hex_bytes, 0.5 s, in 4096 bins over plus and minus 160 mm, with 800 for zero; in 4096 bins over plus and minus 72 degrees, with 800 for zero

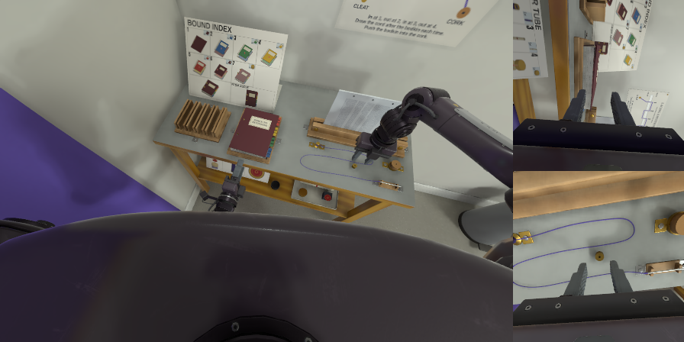R 391 644 347, -1 100 0, 95 0 -33, 36. L -60 652 321, 28 5 96, 2 -100 5, 40. Base. Camera 707, 0 91 42, 100 0 0

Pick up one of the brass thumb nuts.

80B81CA11800800800AB3800800800800800800A2C800800800
